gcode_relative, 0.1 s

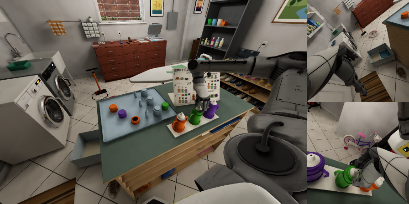R 415 -506 145, -1 1 -100, -95 30 1, 45, tips 14 20 134, 26 81 135, 7 82 135, -11 43 71. L 425 524 251, 0 0 -100, -100 0 0, 104, tips 9 10 133, 25 -112 135, 6 -113 135, -11 -113 131. Base. Head -27 40. Camera 129 -38 579, 68 -35 -65, -45 -89 0

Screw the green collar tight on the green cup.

T1 G91 G1 X-0.4 Y-0.2 Z-0.2 A0.0 B0.0 C0.0 S45.7
